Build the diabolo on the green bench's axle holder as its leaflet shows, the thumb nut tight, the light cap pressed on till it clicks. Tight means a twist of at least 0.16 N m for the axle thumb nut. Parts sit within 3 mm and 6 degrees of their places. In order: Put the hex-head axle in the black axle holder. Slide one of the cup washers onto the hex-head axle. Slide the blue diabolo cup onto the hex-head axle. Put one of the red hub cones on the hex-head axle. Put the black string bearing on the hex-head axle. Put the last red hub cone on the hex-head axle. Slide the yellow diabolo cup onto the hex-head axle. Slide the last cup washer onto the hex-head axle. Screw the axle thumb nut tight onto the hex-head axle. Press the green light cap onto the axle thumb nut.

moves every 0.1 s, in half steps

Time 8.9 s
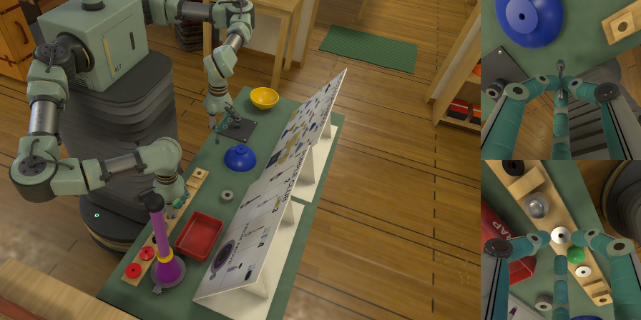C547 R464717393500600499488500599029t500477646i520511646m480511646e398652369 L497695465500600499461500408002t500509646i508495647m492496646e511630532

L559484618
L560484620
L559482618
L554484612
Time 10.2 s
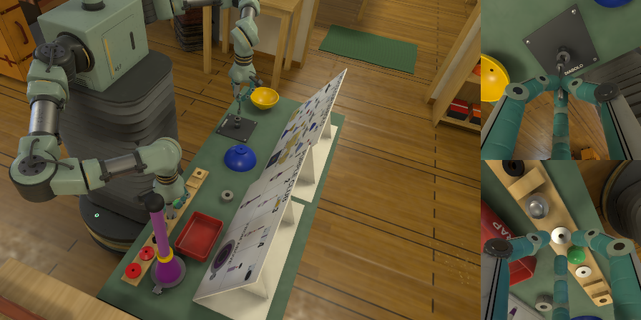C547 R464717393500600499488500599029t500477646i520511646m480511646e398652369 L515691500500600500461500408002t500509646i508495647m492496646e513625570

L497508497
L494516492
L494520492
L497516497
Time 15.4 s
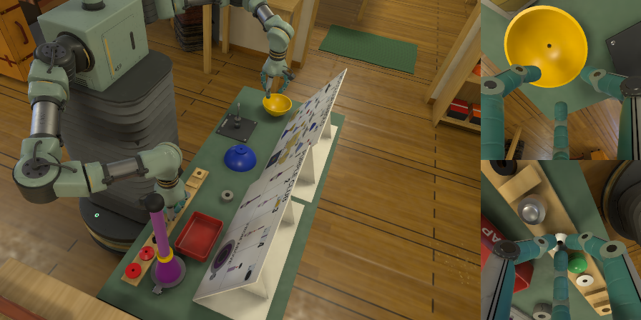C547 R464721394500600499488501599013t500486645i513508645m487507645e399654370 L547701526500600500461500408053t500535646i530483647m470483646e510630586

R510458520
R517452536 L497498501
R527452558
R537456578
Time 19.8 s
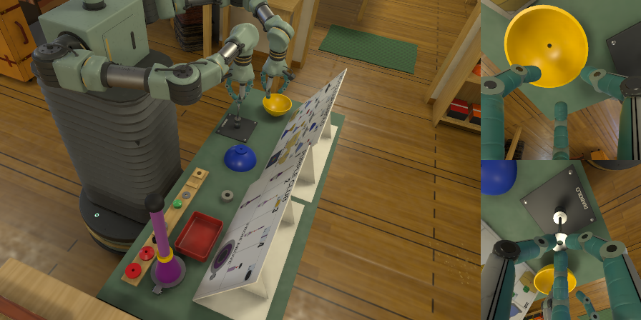C547 R514691499500600500488500599013t500486645i513508645m487507645e471639444 L547701527500600500461500408053t500535646i530483647m470483646e510630586

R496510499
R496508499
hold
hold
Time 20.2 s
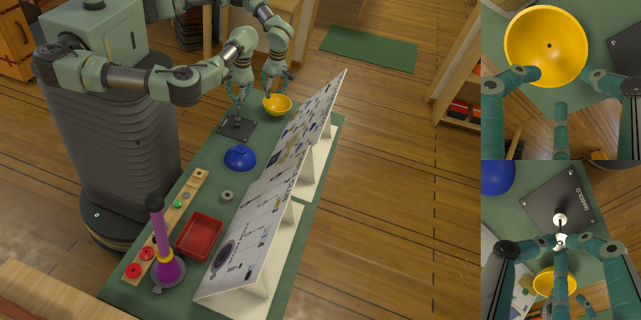C547 R514693499500600500488500599013t500486645i513508645m487507645e471641443 L547701527500600500461500408053t500535646i530483647m470483646e510630586

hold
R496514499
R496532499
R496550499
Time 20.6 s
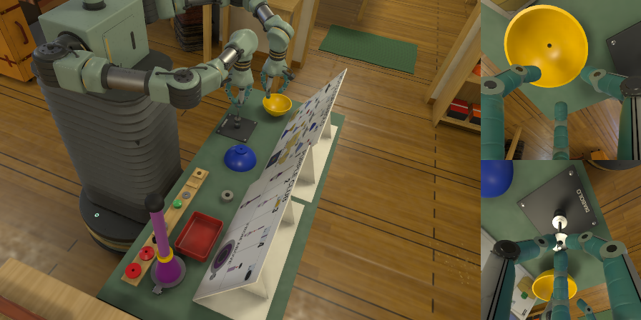C547 R514697499500600500488500599013t500486645i513508645m487507645e471642443 L547701527500600500461500408053t500535646i530483647m470483646e510630586

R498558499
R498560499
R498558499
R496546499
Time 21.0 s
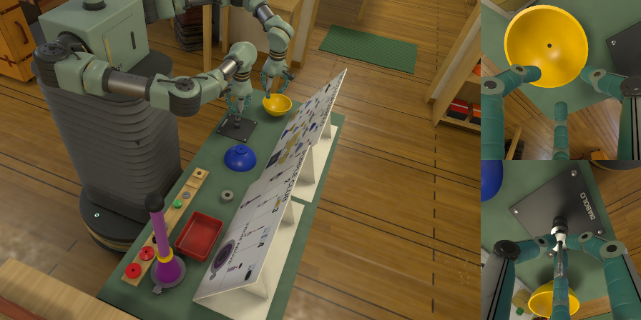C547 R514707499500600500488500599013t500486645i513508645m487507645e471649443 L547701527500600500461500408053t500535646i530483647m470483646e510630586

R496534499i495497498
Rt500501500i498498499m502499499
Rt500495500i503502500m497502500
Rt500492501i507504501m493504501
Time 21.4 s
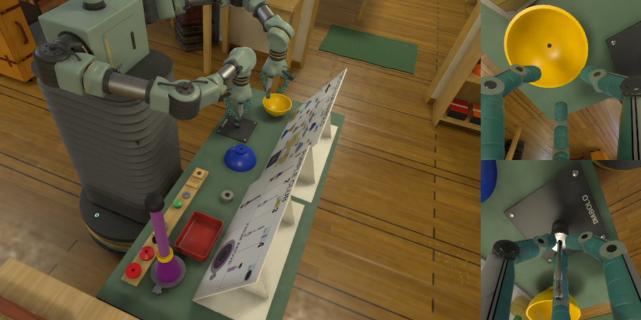C547 R514711499500600500488500599015t500484645i513508645m486508645e470652444 L547701527500600500461500408053t500535646i530483647m470483646e510630586

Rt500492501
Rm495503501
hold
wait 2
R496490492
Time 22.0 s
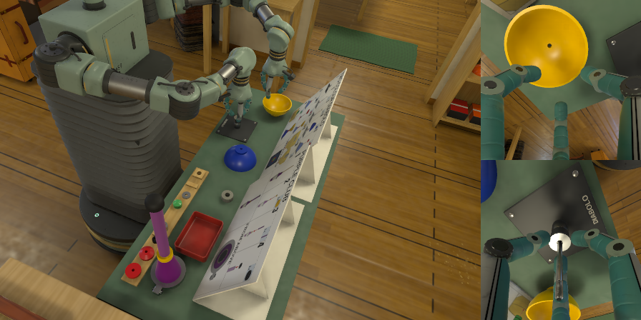C547 R514711499500600500488500599029t500477647i519511647m480511647e470652443 L547701527500600500461500408053t500535646i530483647m470483646e510630586

R496482482t500499500i501500500 L495496496
R493478464 L486498474
R487480445t500499500i501501500m499501500e491496452 L475500449
R477488420e482504428 L464502420
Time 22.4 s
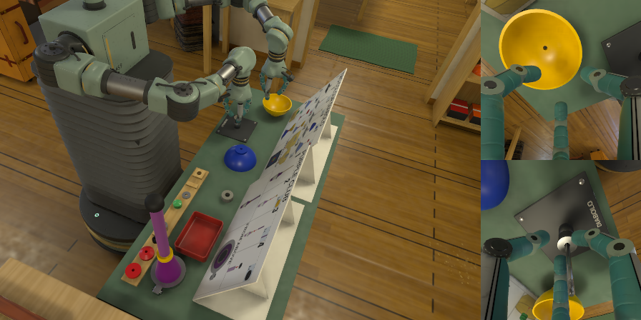C547 R513708494500600500488500599030t500476647i520512647m480511647e470651438 L545701523500600500461500408053t500535646i530483647m470483646e511630584

R462494402t500499500i502501500m498501500e472508408 L458504401
R450500388e461508391 L452504388
R442502380t500498500e449508383 L447506384
R439504377e442508385 L447506384
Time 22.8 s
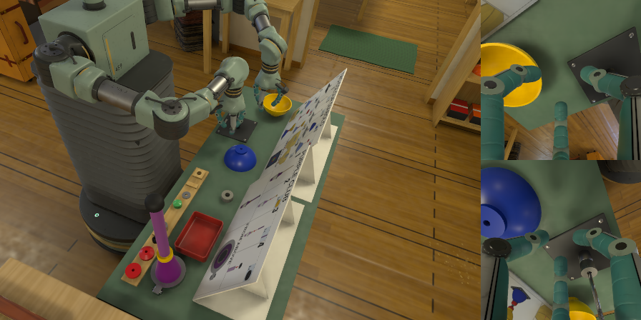C547 R506708476501600500488500599034t500475647i522512647m478512647e463652420 L538702505500600500461500408053t500535646i530483647m470483646e514632570

R436504379t500498500i501501500m499501500e435506389 L447504384
R436504379e430502396 L449504385
R436504379t500499500i502501500m498501500e423502399 L449504385
R437504377e415502403 L447506382
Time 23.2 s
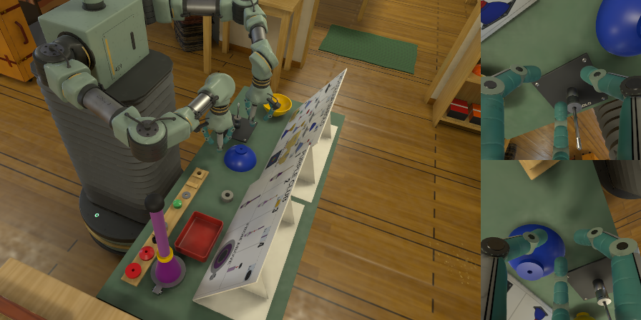C547 R496709455501600500488500599037t500473647i523513647m477513647e451653400 L529704485500600500461500408053t500535646i530483647m470483646e515633553

R439504377t500499500 L449506385
R439504377 L451504392
R438504379t500498500i501501500m499501500 L455504402
R438504379 L462504419
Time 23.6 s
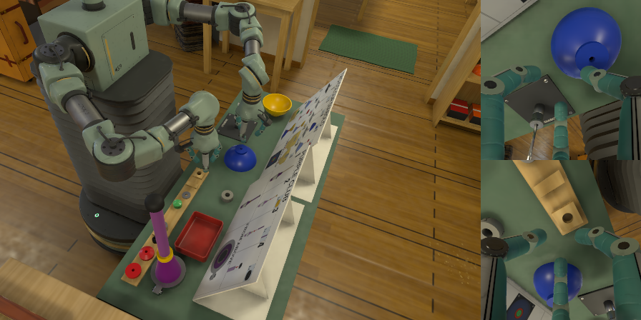C547 R485710433501600501488500599039t500472647i524514647m476514647e434653385 L521705465500600500461500408053t500535646i530483647m470483646e512635535

R442502387 L470502439
R459500422 L483500464
R480498461
R494498492
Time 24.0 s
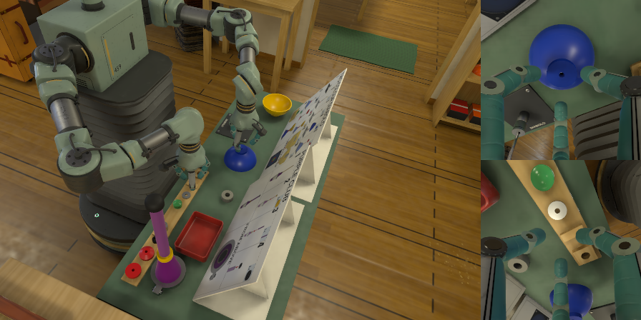C547 R477711418500600501488499599041t500471647i525514647m475514647e420651376 L517706457500600500461500408053t500535646i530483647m470483646e509636526

R499498502497500501500
hold
hold
hold
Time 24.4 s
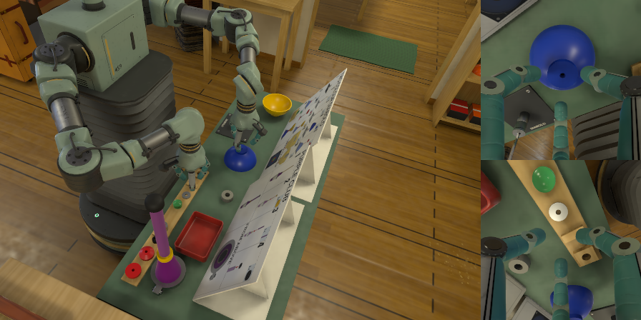C547 R478711417500600500488500599041t500471647i525514647m475514647e420651376 L518706457500600500461500408053t500535646i530483647m470483646e509636526

hold
R501496504
R502496507
hold
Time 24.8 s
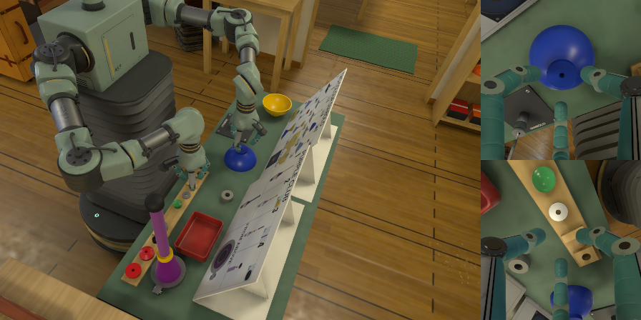C547 R478711418500600500488500599041t500471647i525514647m475514647e421651377 L518706457500600500461500408053t500535646i530483647m470483646e509636526

L499496504
hold
hold
R478500461t500499500i501500500m499500500 L497516503
R458502420i502501500m498501500 L495534502
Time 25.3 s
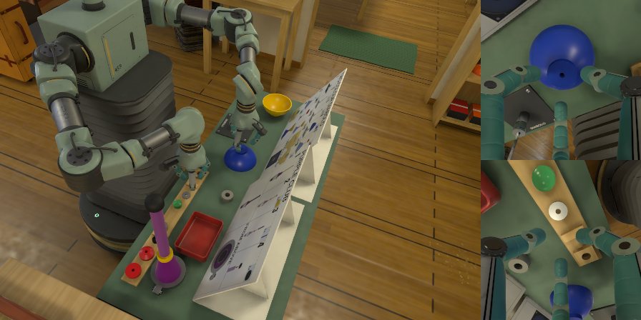C547 R477711417500600500488500599041t500471647i525514647m475514647e420651376 L518706457500600500461500408053t500535646i530483647m470483646e509636527

R442504387 L493542502
R438504379t500498500m498501500 L494534500e498534495
R438504379 L497520501
R440502380t500498500i501501500 Lt500496500i497502500m503502500
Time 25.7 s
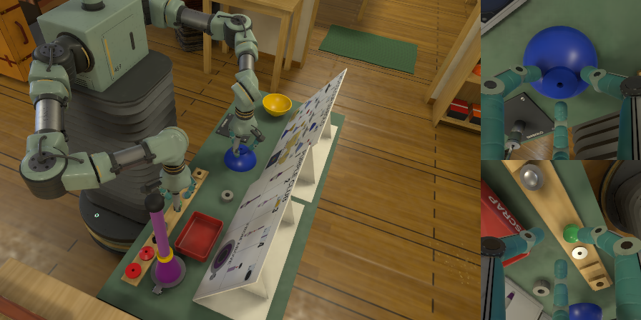C547 R467712396500600500488500599045t500469647i527515647m473515647e402649370 L517713457500600500461500408053t500535646i530483647m470483646e509641526

R439502382 L501502504i496502500m504502500
R440502380t500499500i502501500m499501500 Lt500496500i496502500m504502500
R442504385 Lt500496500i496502500m504502500
R446502393t500499500m499501500 Lt500496500i496502500m504502500
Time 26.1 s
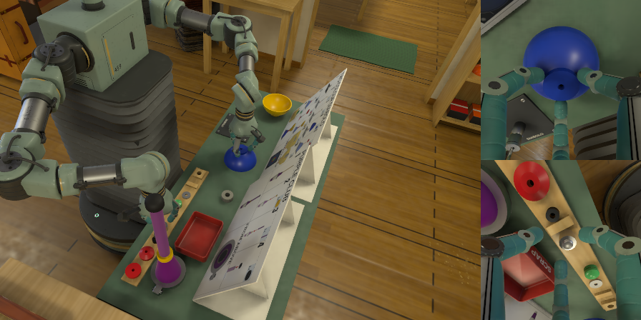C547 R457713375500600500488500599048t500468647i528516647m472516647e387647367 L517713457500600500461500408044t500530646i526485646m474485646e509641526

R456502413 Lt500496500i496502500m504502500
R466500433 Lt500501500i500501500m504502500
R480500459 Lm504503500
Lm505503500
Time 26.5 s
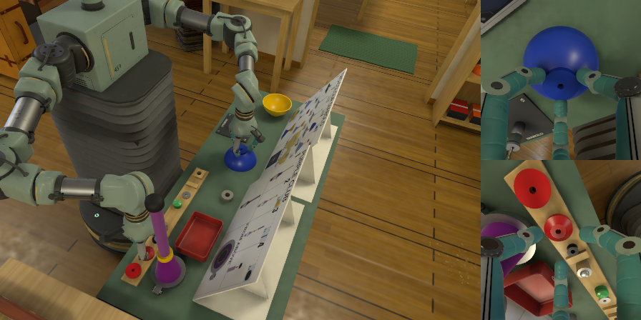C547 R451714362500600500488500599049t500467647i529516647m472517647e381646367 L517713457500600500461500408041t500530647i525486647m477487647e509641526

Lm505503500
R499496502 Li500499500m505503500
Lm506503499
Lm507504499
Lt500497499i495503498m506503497
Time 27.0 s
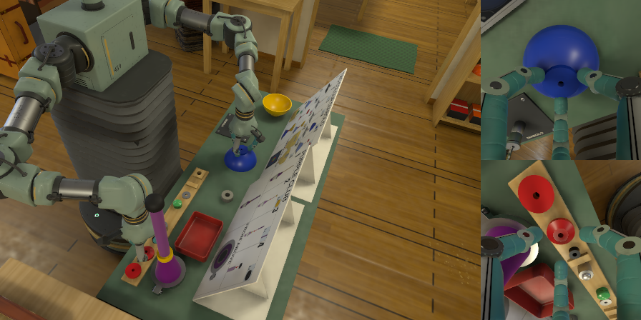C547 R450714361500600500488500599049t500467647i529516647m472517647e380646367 L517713457500600500461500408040t500530647i526485647m480488648e509641526

Lt500493498i491505497m509505495
R501496504 Lt500493498i490505497m510505495
hold
hold
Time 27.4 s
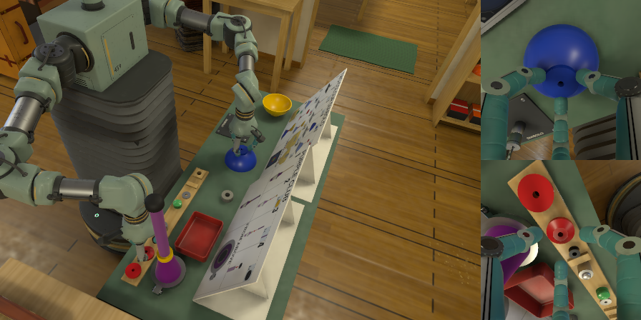C547 R451714361500600500488500599049t500467647i529516647m472517647e381646367 L517713457500600500461500408037t500528646i525486647m480489647e509641526

hold
L498482506m509505497
L498462512
L497438528t500496499i492504497m507503497
L494420549t500497499i494503498m506502498
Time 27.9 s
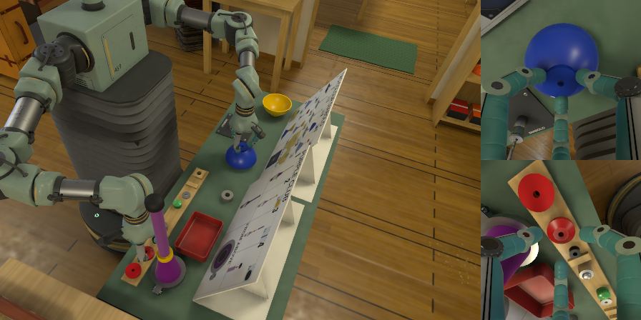C547 R451714361500600500488500599049t500467647i529516647m472517647e381646367 L517708459500600500461500408036t500528646i524486646m481490647e510638528

L493408570t500496499i493503498m507503497
L491400581i492504498m508503497
L491398588t500495498i491504497
L490398590
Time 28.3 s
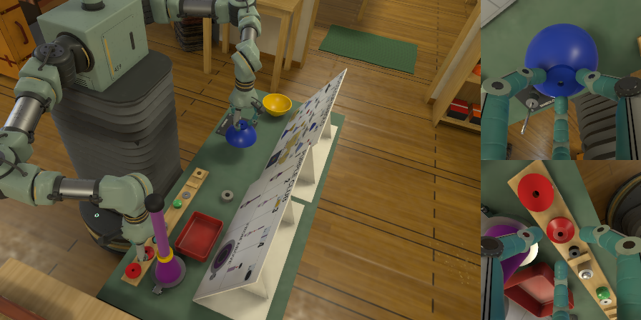C547 R451714361500600500488500599049t500467647i529516647m472517647e381646367 L516692471501600499461500408035t500528646i524486647m481490647e513627542

L490406592
L491418594
L494444597
L496470596
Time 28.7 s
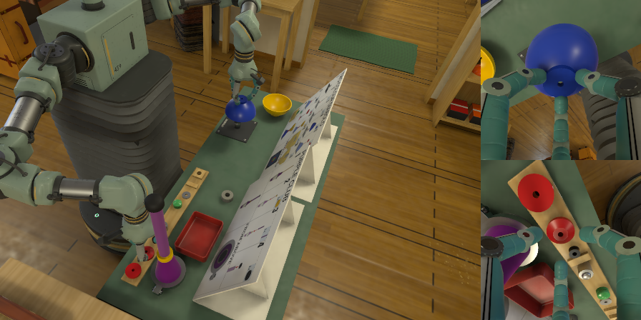C547 R451714361500600500488500599049t500467647i529516647m472517647e381646367 L514678487500600499461500408035t500528646i524486646m481490647e512617558

L497496582
L496516560
L496536535
L499552516
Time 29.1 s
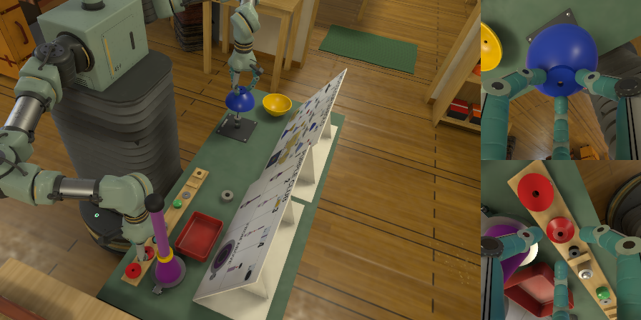C547 R451714361500600500488500599049t500467647i529516647m472517647e381646367 L514680498500600500461500408035t500527646i524486646m481490647e512618569

L500556506
L499552504
L499534504
L497516503
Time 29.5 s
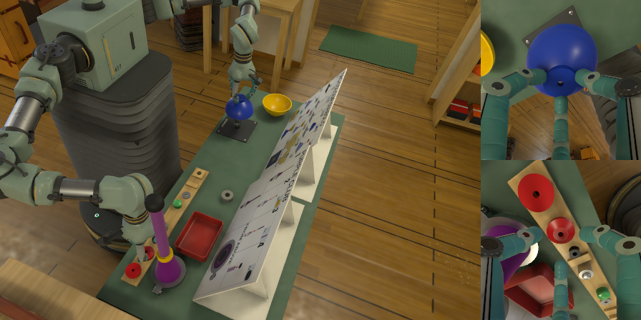C547 R451714361500600500488500599049t500467647i529516647m472517647e381646367 L514689499500600500461500408034t500527646i524486646m481490647e513624569

hold
hold
hold
L499498502i492505497m509502497
hold
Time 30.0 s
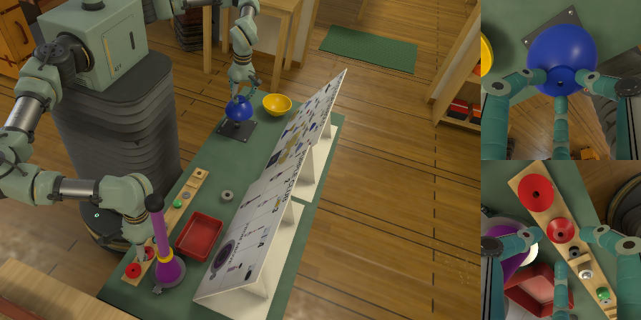C547 R451714361500600500488500599049t500467647i529516647m472517647e381646367 L514690499500600500461500408034t500527646i523486646m482490647e513624569

hold
L501498503
hold
hold
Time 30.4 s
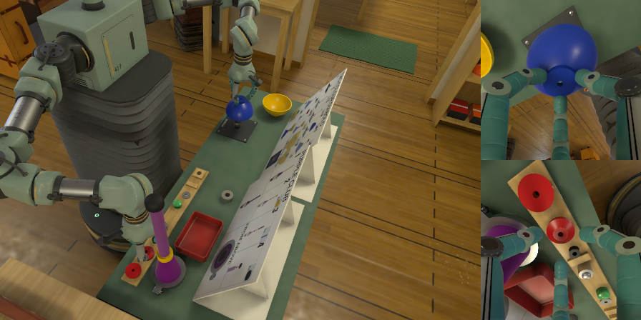C547 R451714361500600500488500599049t500467647i529516647m472517647e381646367 L514690499500600500461500408034t500527646i524487646m482489647e513624569

hold
L494504506
L490510509e502518507
L490514509i491504496m507503497
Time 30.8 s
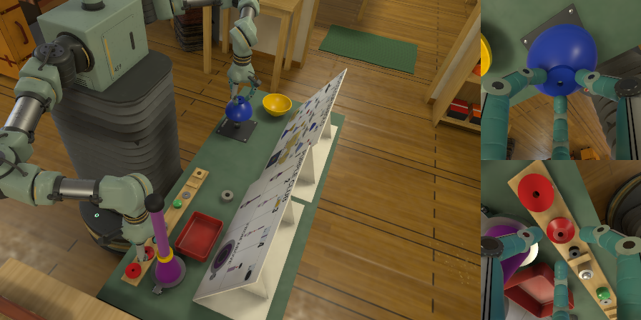C547 R451714361500600500488500599049t500467647i529516647m472517647e381646367 L514691499500600500461500408034t500527646i524487646m483489647e513625570

L496512507
R499496502 L499510504
L499508504
L497508503
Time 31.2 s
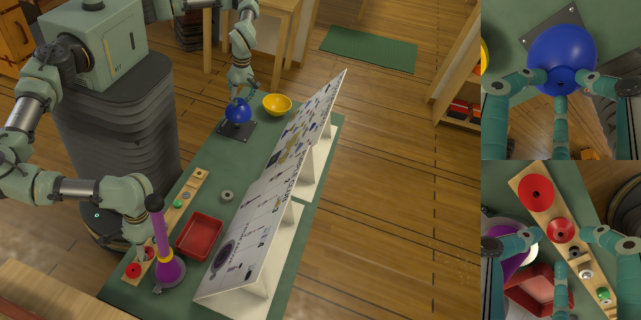C547 R451714361500600500488500599049t500467647i529516647m472517647e381646367 L513693500500600500461500408033t500527646i523487646m482490647e513627570

L497506503
L499504502
hold
hold
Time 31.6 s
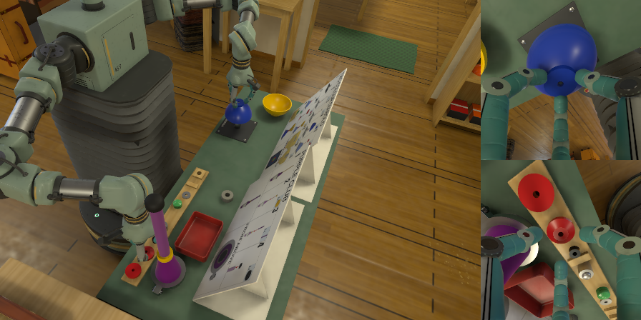C547 R451714361500600500488500599049t500467647i529516647m472517647e381646367 L513694500500600500461500408033t500527646i523487646m482490647e513628570

hold
L497512503
L497530503
L499548504
L499556502
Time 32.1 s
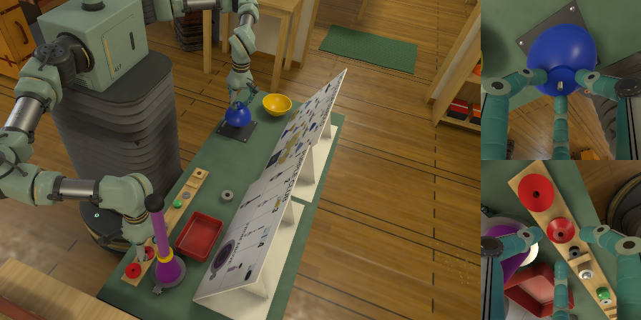C547 R451714361500600500488500599049t500467647i529516647m472517647e381646367 L513699500500600500461500408033t500527646i523487646m482490647e514631570

L499558502
L497554501
L497542501
L499530504t500497499i494502498m505502498
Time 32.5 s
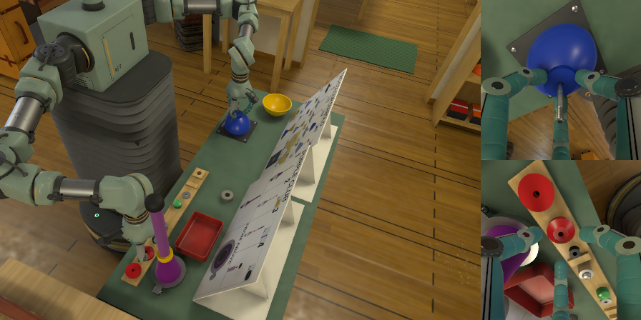C547 R451714361500600500488500599049t500467647i529516647m472517647e381646367 L513709500500600500461500408033t500527646i523487646m482490647e514637569

L499516502t500499500i498501500m502501500
Lt500501500i501500500m499500500
Lt500502500i502499500m498499500
Lt500504500i503499500m497498500
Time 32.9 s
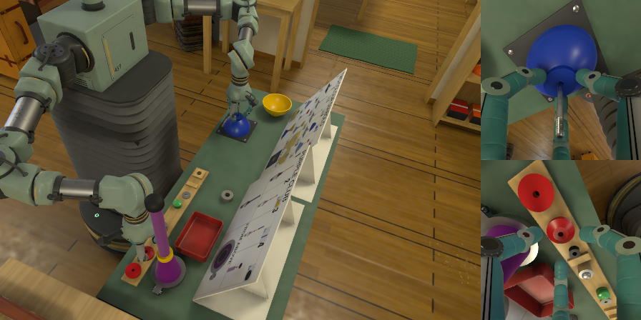C547 R451714361500600500488500599049t500467647i529516647m472517647e381646367 L513711500500600500461500408036t500529646i525486646m481490647e514639569

Lt500504500i504498500m496497500
Lt500505500i504498500m489493499
Lt500502501m491495500
hold
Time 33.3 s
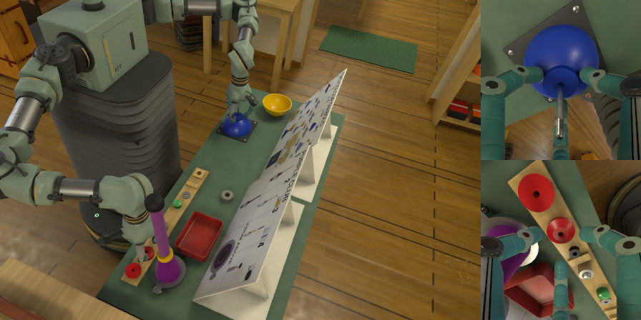C547 R451714361500600500488500599049t500467647i529516647m472517647e381646367 L513711500500600500461500408049t500534646i529484646m473484646e514639569

Lm498499500
hold
hold
R497516501 L501482504t500501500i501499501m499499500
R496536501 L506468506t500505500i504498501m496498500
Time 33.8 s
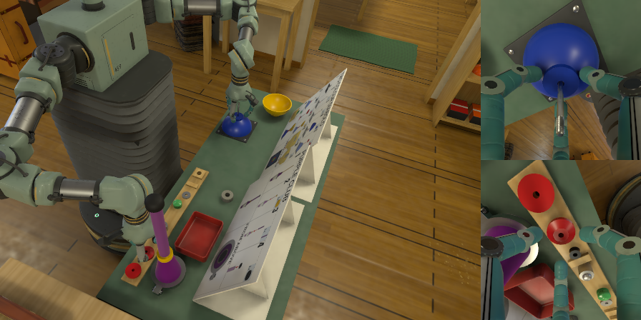C547 R451716361500600500488500599049t500467647i529516647m472517647e381647367 L514710500500600500461500408052t500534647i530483647m471483646e514638569

R496544501 L521460512t500507500i505497500m495497500
R497536501 L540464520t500504500i503498500m497498500
R499522502 L562476534t500509500i508495500m492495500
Rt500504500i496498500m504497500 L579488548t500503500i504498500m496498500
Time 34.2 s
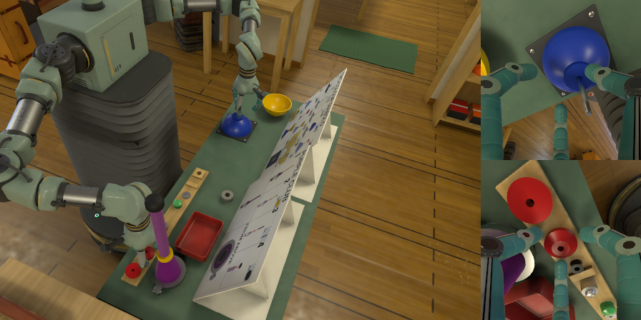C547 R450722361500600500488500599049t500467647i529516647m472517647e381649367 L521705503500600500461500408067t500542647i536479647m464479647e514634572

R499502502t500505500i495497500m505497500 L590496558t500510500i510494500m490494500
Rt500505500 L595500562t500503500i503498500m497498500
Rt500505500i495497500m505497500 L594504564t500510500i509495500m491495500
Rt500505500i495497500m505497500 L594506564t500503500i503498500m497498500
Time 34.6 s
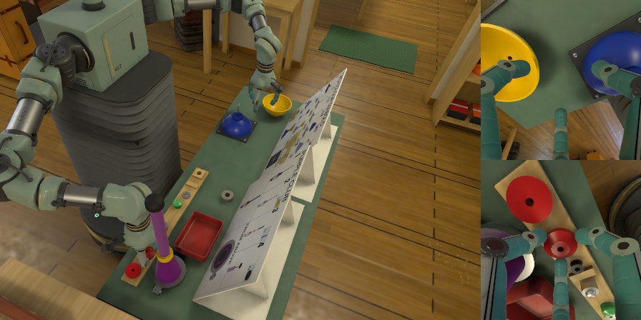C547 R450722361500600500488500599038t500473647i524514647m476514647e381649367 L538705514500600500461500408084t500550647i543475647m457475647e512634578

Rt500501500i499500500m505497500 L590504563t500511500i509494500m490494500
Rt500502499i496498498m503498499 L585504559t500503500i503498500m497498500
Rt500506498i492495497m507496497 L573506551t500511500i509495500m491495500
R497500501t500508497i490494496m509495496 L557506539t500516500i514492500m486492500
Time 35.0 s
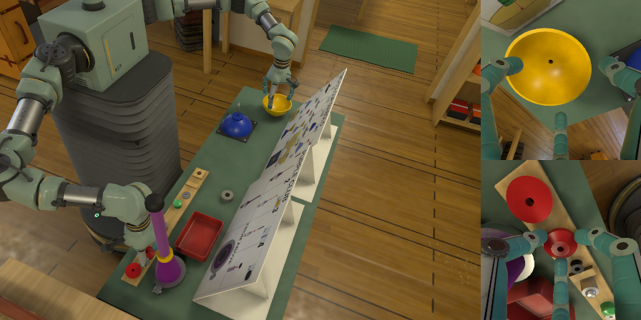C547 R450722361500600500488500599036t500474647i523513647m478513647e381649367 L552706523499600500461500408101t500559647i550471647m449471647e512634580

L534502524t500517500i516491500m484491500
Lt500513499
L503498503
hold
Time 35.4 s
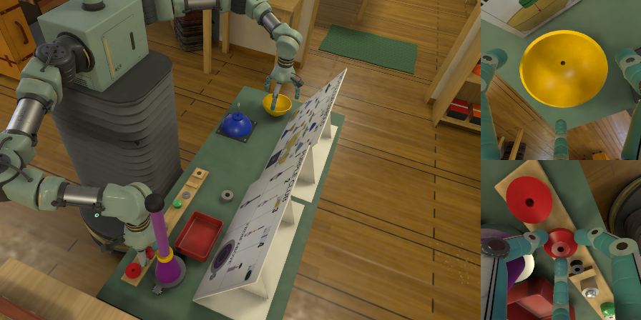C547 R450722361500600500488500599036t500474646i523514647m478513647e381649367 L555707525500600500461500408133t500575646i564463647m436463647e512635580

hold
Lt500499500
Lt500499500
hold
L496496499
hold
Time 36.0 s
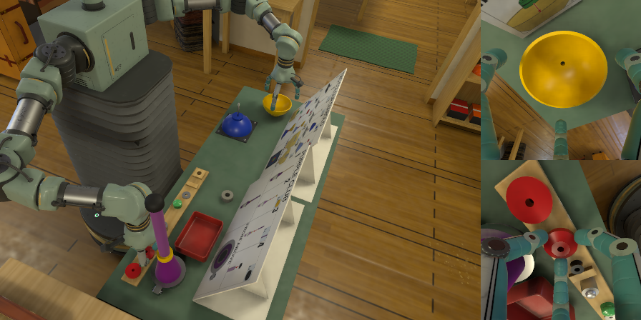C547 R450722361500600500488500599036t500474646i523514647m478513647e381649367 L555707525500600500461500408133t500575646i564463647m436463647e512635580

hold
hold
R500486506
R504474512i491493497
R512460527t500505498i493494497m507496497
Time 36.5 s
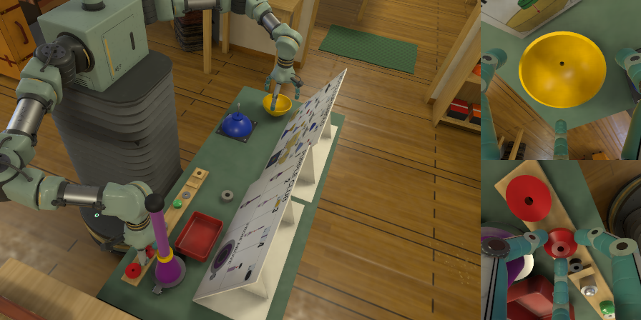C547 R451721361500600500488500599036t500474646i523513647m478513647e381649367 L555707525500600500461500408133t500575646i564463647m436463647e512635580

R522456548i494495498m505497498
R532454572i494495497
R542456593
R548460607
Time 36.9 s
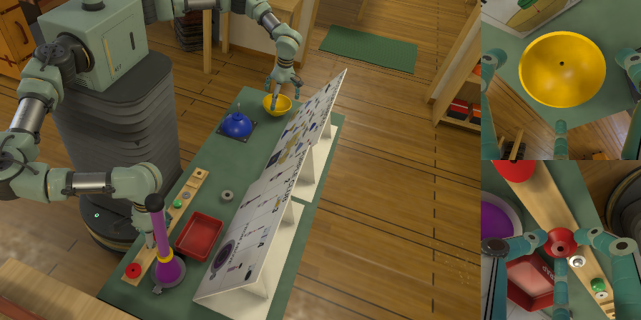C547 R456714372500600500488500599036t500474646i523513647m478513646e385648367 L555707525500600500461500408133t500575646i564463647m436463647e512635580

R551464615e576494507
R551468617
R553468618
R553468618
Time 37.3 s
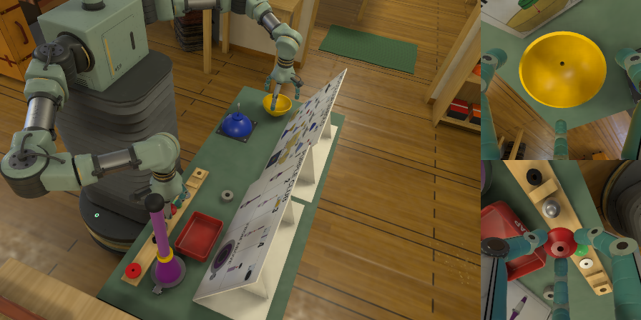C547 R465708392500600499488501599036t500474646i523513647m478513646e398647369 L555707525500600500461500408133t500575646i564463647m436463647e512635580

R553468618i493496497m506497498
R551468617
R550468619i492495497
R551468617m506496497
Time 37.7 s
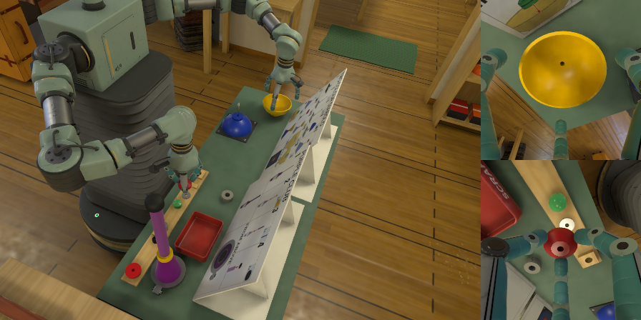C547 R474703412500600499488501599036t500474646i523513647m478513646e415646374 L555707525500600500461500408133t500575646i564463647m436463647e512635580

R551468617
R551468617
R553468618
R553468618
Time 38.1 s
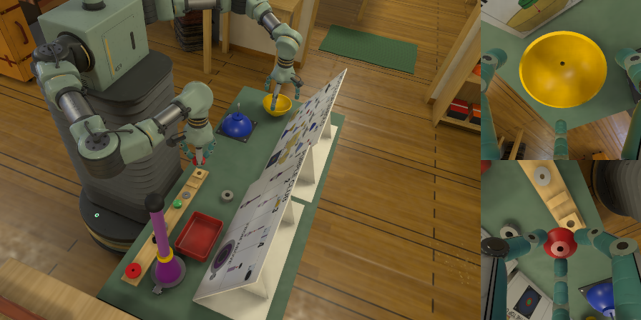C547 R484698432500600499488501599036t500473646i523513647m478513646e434645384 L555707525500600500461500408133t500575646i564463647m436463647e512635580

R551468617
R551468615
R551468615
R551468615
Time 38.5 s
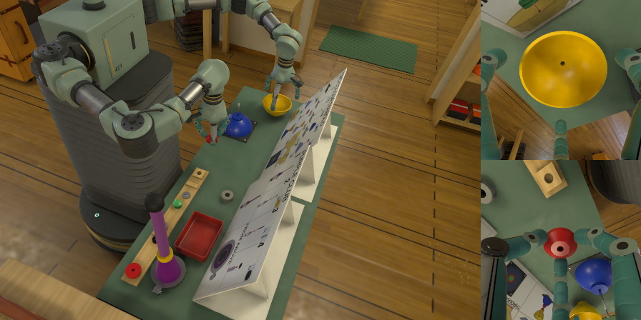C547 R493693452499600499488501599036t500473646i523513647m478513646e450642398 L555707525500600500461500408133t500575646i564463647m436463647e512635580

R551468617
R549468616
R549470616
R549468614
